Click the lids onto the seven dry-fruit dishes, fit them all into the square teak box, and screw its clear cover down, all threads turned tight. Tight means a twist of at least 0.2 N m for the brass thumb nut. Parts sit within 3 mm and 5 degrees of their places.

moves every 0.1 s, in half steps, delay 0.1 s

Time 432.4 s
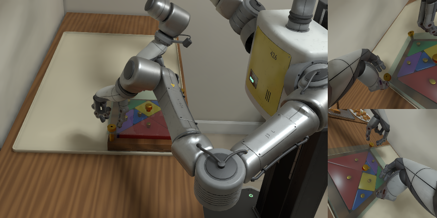C535 R497670528509599507413511452037t514524634i526577635m507578635r489544571e508582617 L470673479500600500586500449038t514476635i525422635m507422635r489457571e537643391

R500528498498488498500
R502522498
R502510498
hold
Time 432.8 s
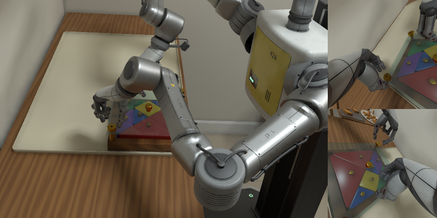C535 R496675528509599507419511443037t514524634i526577635m507578635r489544571e507586619 L470673479500600500586500449038t514476635i525422635m507422635r489457571e537643391

hold
hold
R504508501 L500510500
R504520501 L500522500t500497499i500501500m500501500
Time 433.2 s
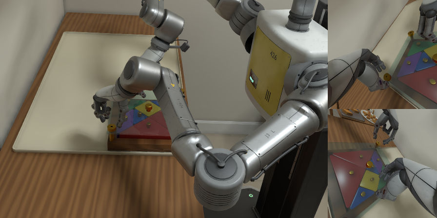C535 R496676528509599507419511443037t514524634i526577635m507578635r489544571e507587618 L470673479500600500586500449038t514476635i525422635m507422635r489457571e537643391

R504524499 L502526498t501494499i500504500m500505500
R504520499 L502522498t501491500i500508500m500508500
R504514499 L502512498t502490500i500510500m500511500
R506514501i500502501 Lt500499500i500502500m500501500
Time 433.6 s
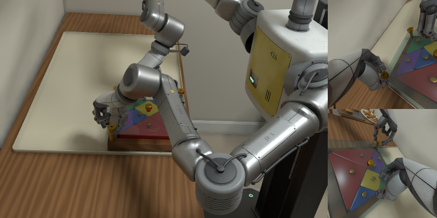C535 R496679527508599506419510443036t514524634i525576634m507576634r489544571e505589618 L470679479500600500586500449025t515470634i525428635m507428635r489457571e538646392

Ri500503501m500502501 L500500500t501490497i499505499m500505498r500500499
Ri501504502 Lt503473489i498513495m499512494r500500497
Rm501503501 Lt505458479i497521492m499521490
Ri501505502m501503502 Lt505458478i497521491r500500497
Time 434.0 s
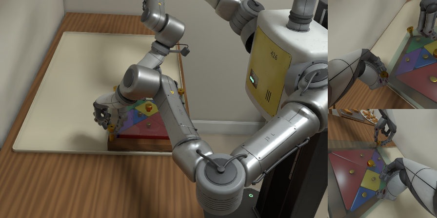C535 R496679527508600505418509443035t514524634i525575634m506576634r489544571e505589618 L470679479500600500586500449017t516466633i525431635m507432634r489456570e538647392

Rm501504502 Lt505458478i497522491m499520490r500500497
R506514501503498496500i501506502 L502498502500502500500t505458478r500500497
Ri502507502 L502498502500514500500t505458478r500500497
Rm500504502 L500498502500528500500t505459479m498520491r500499497
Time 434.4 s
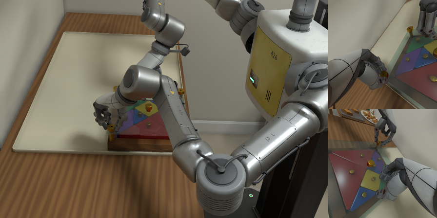C535 R496679527508600505419509442035t514524634i525575635m507576635r489544571e505589618 L470679479500600500585500447016t516465633i525432635m507433634r489456566e538647392

Ri502508502 L502498500500544500500t505460480i497521492m499519491r500499497
Ri502508502m500505502 L500498500500554500500t504461481i497520493m499518492r500499497
Ri502509502 L500498500500556500500t504463482m501517492
Ri503509502 L500498502500556500500t504464483i497519493m500516492r500499498
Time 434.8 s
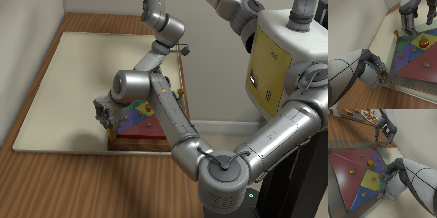C535 R496679527507600505419509442036t514524634i525575635m507577635r489544571e506589618 L470679479500600500562500422016t516465633i526432635m506434634r489455562e539643390

Ri503510502 L500498502500556500500t503466484i497518493
L502498502502558500500t503466485i497517494m499515493r500499499
L502498502500558500500t503467486r499499499
Ri502510501m500505501 L502498502500558500500t502468486m500514493
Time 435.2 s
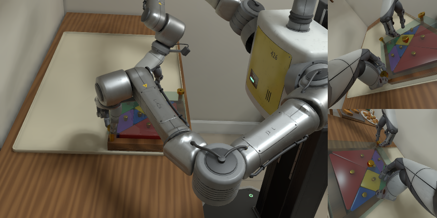C535 R496679527507600505419509442036t514524634i526576636m507577635r489544571e506589618 L470679479500600500524500403016t516465633i525432635m505433634r489454561e536640392

Ri502510501 L500498502500558500500t502469486i498516494
Ri502510501 L502498502500556498500t502469487
L504498503498548498500t502469487
L504496503498538500500t502469487i497517494
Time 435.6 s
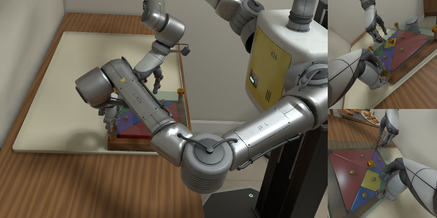C535 R496679527508600505419509442037t514524634i526577635m507578635r489544571e506589618 L470679478500600501484501401016t516465633i526432635m506433634r488454560e530639399

Ri501510501 L506496503500524500500t502469487
Ri501510502m501504502 Lt501476491i498513496m500510496
Lt500491498i500504499m500503499
Ri500509502 L506496501498502500500t500500499i501500500m500499500
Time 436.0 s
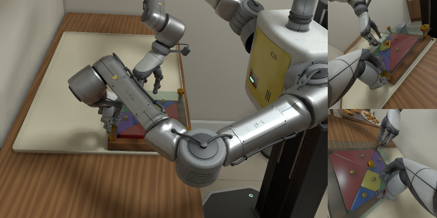C535 R496679527508600505419509442037t514524634i526578635m507578635r489544571e506589618 L470679479500600501471501404016t516465633i526432635m506434634r488454560e528639403

Lt500500499i500499500
L504496501i500498500m501498500
Lt500499500
Rm501503501 Lt500501500i500496500m500497500
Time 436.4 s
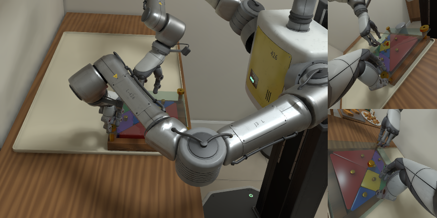C535 R497679527507600505419509442038t514524634i526578636m507579636r489544571e506589618 L470679479500600501470500405021t515469633i526430635m506431635r488454560e528639403

R501516504 Lt499506500i500493500m500493500r500501503
Lt498510500i500491500m500488500r500501506
Ri500508501m500502501 Lt499508500i500494500m501492500
Lt499504500i499498500m501497500r501501506
